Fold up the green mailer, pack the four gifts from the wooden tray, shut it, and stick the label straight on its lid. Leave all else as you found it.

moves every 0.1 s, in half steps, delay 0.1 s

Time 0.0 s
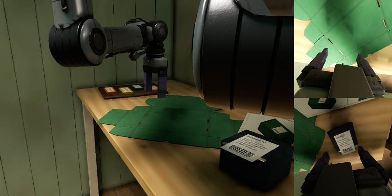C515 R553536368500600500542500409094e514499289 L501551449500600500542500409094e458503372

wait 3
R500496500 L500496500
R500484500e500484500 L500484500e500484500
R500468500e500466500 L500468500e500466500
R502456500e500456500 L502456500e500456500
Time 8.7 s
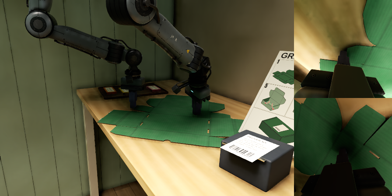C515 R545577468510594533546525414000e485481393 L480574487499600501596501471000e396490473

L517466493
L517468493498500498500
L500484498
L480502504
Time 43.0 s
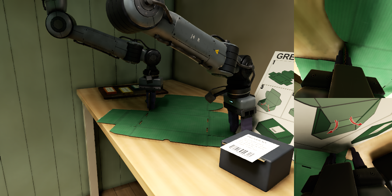C515 R569576415517599504523500403051e488485371 L500575483501600500596499471006e414490474

L496500502
hold
hold
hold
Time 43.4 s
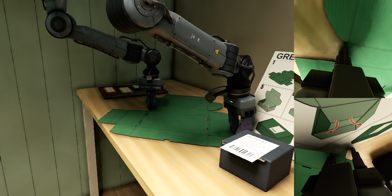C515 R569576415517599504523500403051e488485371 L500575483501600500596499471006e414490474

hold
hold
hold
hold
hold
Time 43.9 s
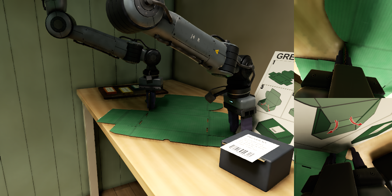C515 R569576415517599504523500403051e488485371 L500575483501600500596499471006e414490474

hold
hold
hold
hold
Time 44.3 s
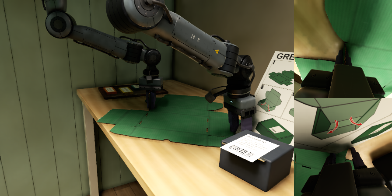C515 R569576415517599504523500403051e488485371 L500575483501600500596499471006e414490474

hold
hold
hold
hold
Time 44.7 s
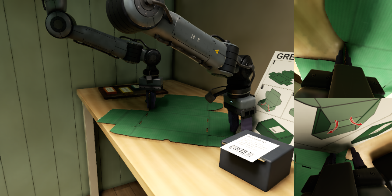C515 R569576415517599504523500403051e488485371 L499575483501600500596499471006e414490474

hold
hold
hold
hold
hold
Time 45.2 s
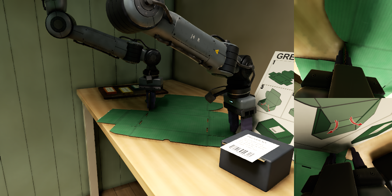C515 R569576415517599504523500403051e488485371 L500575483501600500596499471006e414490474

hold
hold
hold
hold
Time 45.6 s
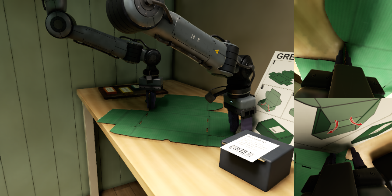C515 R569576415517599504523500403051e488485371 L500575483501600500596499471006e414490474

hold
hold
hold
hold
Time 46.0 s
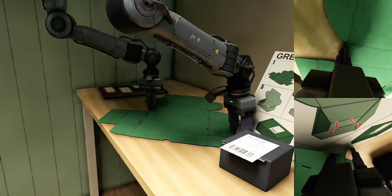C515 R569576415517599504522500403051e488485371 L500575483501600500596499471006e414490474

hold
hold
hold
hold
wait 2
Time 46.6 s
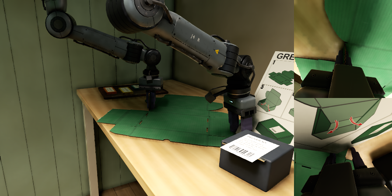C515 R569576415517599504522500403051e488485371 L499575483501600500596499471006e414490474

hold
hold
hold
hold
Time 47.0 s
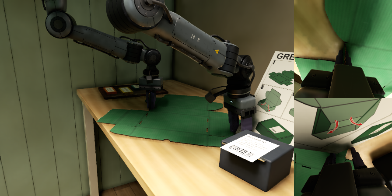C515 R569576415517599504522500403051e488485371 L499575483501600500596499471006e414490474

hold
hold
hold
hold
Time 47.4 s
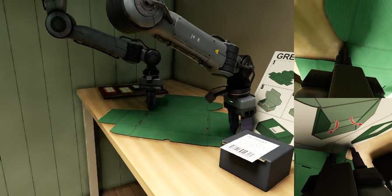C515 R569576415517599504522500403051e488485371 L499575483501600500596499471006e414490474

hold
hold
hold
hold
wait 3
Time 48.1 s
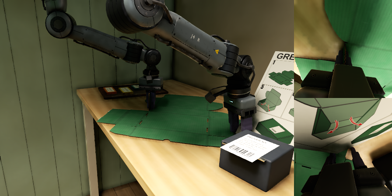C515 R569576414517599504522500403051e488485371 L499575483501600500596499471006e414490474

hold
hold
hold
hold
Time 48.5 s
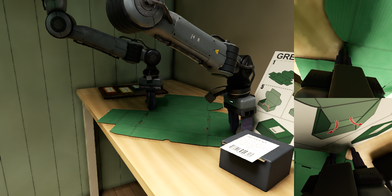C515 R569576414517599504522500403051e488485371 L499575483501600500596499471006e414490474

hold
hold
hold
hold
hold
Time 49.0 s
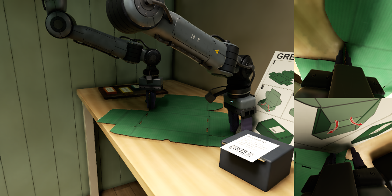C515 R569576414517599504522500403051e488485371 L499575483501600500596499471006e414490474

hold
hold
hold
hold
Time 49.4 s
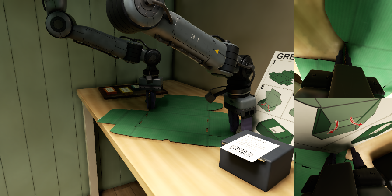C515 R569576414517599504522500403051e488485371 L499575483501600500596499471006e414490474

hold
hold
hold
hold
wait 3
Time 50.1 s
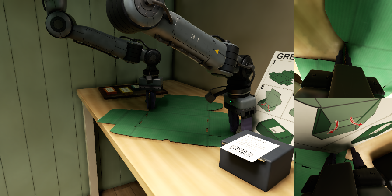C515 R569576414517599504522500403051e488485371 L499575483501600500596499471006e414490474

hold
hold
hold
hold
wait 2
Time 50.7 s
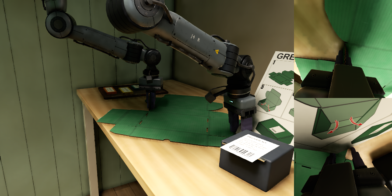C515 R569576414517599504522500403051e488485371 L499575483501600500596499471006e414490474

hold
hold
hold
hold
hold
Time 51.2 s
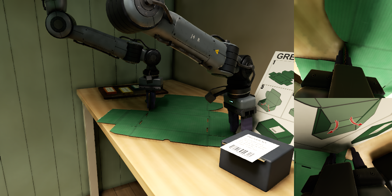C515 R569576414517599504522500403051e488485371 L499575483501600500596499471006e414490474

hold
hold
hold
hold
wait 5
